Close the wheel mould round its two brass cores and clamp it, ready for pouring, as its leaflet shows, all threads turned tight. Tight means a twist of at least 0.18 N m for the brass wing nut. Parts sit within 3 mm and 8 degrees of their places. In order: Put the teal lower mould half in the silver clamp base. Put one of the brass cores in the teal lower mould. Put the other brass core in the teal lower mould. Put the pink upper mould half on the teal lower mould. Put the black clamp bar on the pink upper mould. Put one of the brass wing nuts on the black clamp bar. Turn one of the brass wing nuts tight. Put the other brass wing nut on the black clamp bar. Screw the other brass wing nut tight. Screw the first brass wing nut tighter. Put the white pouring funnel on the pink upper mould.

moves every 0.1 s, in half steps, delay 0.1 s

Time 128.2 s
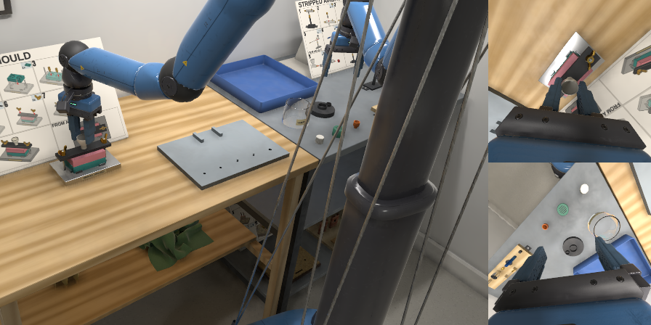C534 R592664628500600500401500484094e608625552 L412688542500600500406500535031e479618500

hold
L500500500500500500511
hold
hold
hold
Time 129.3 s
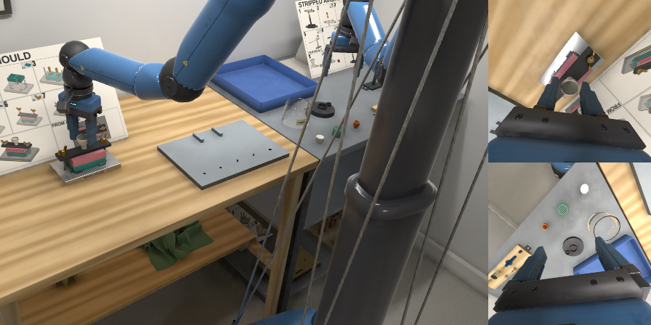C534 R592664628500600500401500484094e608625552 L412688542500600500406500535042e479618500

L513452491499500498500
L527440482
L553450467
L574470451
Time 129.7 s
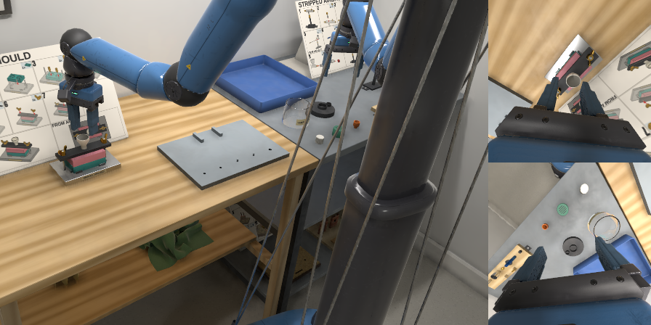C534 R592664628500600500401500484094e608625552 L416677539500600500406500535042e486622496

L581486448
L576496450
L564502459
L549502468
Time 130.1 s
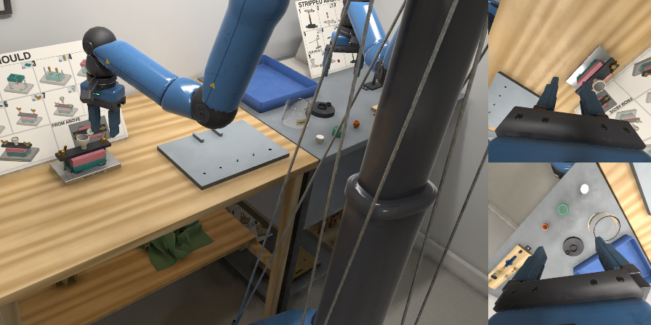C534 R592664628500600500401500484094e608625552 L433674529500600500406500535042e502628486

L532502479
L519502488
L509500495
hold
